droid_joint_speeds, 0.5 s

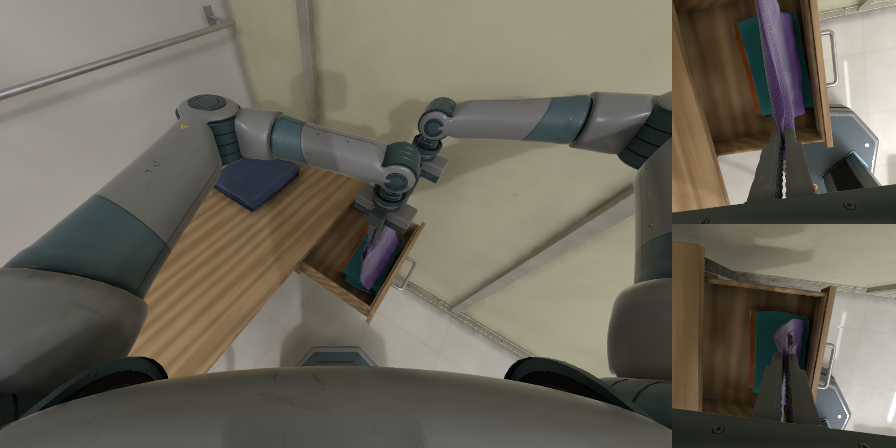R joints 94 41 -107 103 90 -73 -82, 607 -215 956, 2 4 -100, -59 -81 -4, 5. L joints 86 2 -97 107 83 -87 70, 449 -104 955, 2 4 -100, -58 -81 -4, 5. Torso joints 769. Base. Head 0 54. Camera 129 -2 1484, 58 0 -82, 0 -100 0

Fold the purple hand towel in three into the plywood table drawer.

[-0.16, -0.09, 0.03, -0.11, -0.15, 0.22, 0.00, 0.97, -0.05, 0.04, -0.16, -0.04, -0.16, -0.01, -0.03, 1.00, -0.002, 0.000, 0.000, 0.000, 0.00, 0.00]
